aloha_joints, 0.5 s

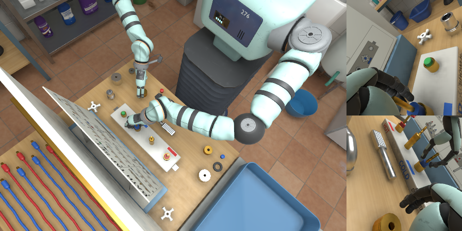R joints 46 63 -79 121 34 -50 70, 376 -154 43, 0 0 -100, 81 59 0, 57, tips 12 4 104, 20 74 105, 5 74 105. L joints 74 27 -87 81 58 -50 64, 518 -27 75, 1 1 -100, -79 62 0, 21, tips 13 -22 105, 20 -54 105, 5 -57 105. Torso joints 298. Base. Camera 653 234 881, -32 -21 -92, -71 70 9
[1.288, 0.468, -1.515, 1.418, 1.019, -0.871, 1.115, 0.26, 0.013, -0.022, 0.105, 0.020, -0.054, 0.105, 0.005, -0.057, 0.105, 0.801, 1.094, -1.387, 2.111, 0.598, -0.871, 1.220, 0.71, 0.012, 0.004, 0.104, 0.020, 0.074, 0.105, 0.005, 0.074, 0.105, 0.298, 0.000, 0.000, 0.000]

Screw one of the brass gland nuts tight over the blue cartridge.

[1.295, 0.471, -1.514, 1.419, 1.037, -0.876, 1.118, 0.19, 0.012, -0.027, 0.105, 0.020, -0.053, 0.105, 0.005, -0.052, 0.105, 0.800, 1.093, -1.387, 2.110, 0.597, -0.870, 1.220, 0.71, 0.012, 0.004, 0.105, 0.020, 0.074, 0.105, 0.006, 0.075, 0.105, 0.298, 0.000, 0.000, 0.000]
